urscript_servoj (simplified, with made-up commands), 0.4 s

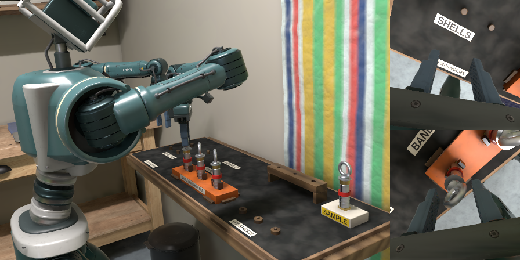R joints 104 6 -97 98 -77 82 -58, 374 57 138, 0 0 -100, -53 -84 -1, 45. L joints 105 67 -100 115 -83 91 -118, 405 297 144, 1 0 -100, 25 -97 1, 42. Torso joints 383. Base. Camera -151 -1025 484, 44 86 -25, 88 -48 -8
right: servoj([1.8158, 0.1052, -1.7006, 1.7022, -1.3454, 1.4350, -1.0108])
right: rq_move(151)
left: servoj([1.8364, 1.1632, -1.7393, 2.0007, -1.4459, 1.5896, -2.0594])
left: rq_move(158)
set_torso([0.383])
set_base([0.000, 0.000, 0.0000])

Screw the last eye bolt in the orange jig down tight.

right: servoj([1.7682, 0.1096, -1.6536, 1.6996, -1.3858, 1.4837, -1.9719])
left: servoj([1.8388, 1.1628, -1.7376, 1.9997, -1.4432, 1.5929, -2.0597])
set_torso([0.381])
